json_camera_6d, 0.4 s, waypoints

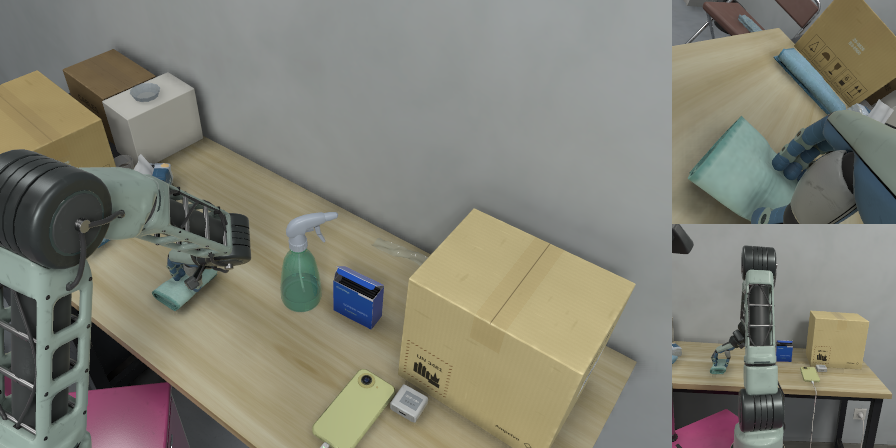R -296 112 1259, -8 67 73, -81 -47 34, 33, tips 12 15 105, 18 61 106, 3 62 106, -10 62 102, -23 63 92. Camera 976, 0 -72 -69
{"arm": {"position": [-0.296, 0.112, 1.259], "rotation": [-0.579, 0.565, -0.587, -0.811, -0.474, 0.343], "gripper": 0.033, "thumb": [0.012, 0.015, 0.105], "index": [0.018, 0.061, 0.106], "middle": [0.003, 0.062, 0.106], "ring": [-0.010, 0.062, 0.102], "little": [-0.023, 0.063, 0.092]}}

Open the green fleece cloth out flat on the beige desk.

{"arm": {"position": [-0.296, 0.112, 1.260], "rotation": [-0.579, 0.566, -0.587, -0.811, -0.473, 0.343], "gripper": 0.018, "thumb": [0.012, 0.023, 0.105], "index": [0.018, 0.051, 0.106], "middle": [0.003, 0.053, 0.106], "ring": [-0.010, 0.055, 0.102], "little": [-0.023, 0.055, 0.092]}}
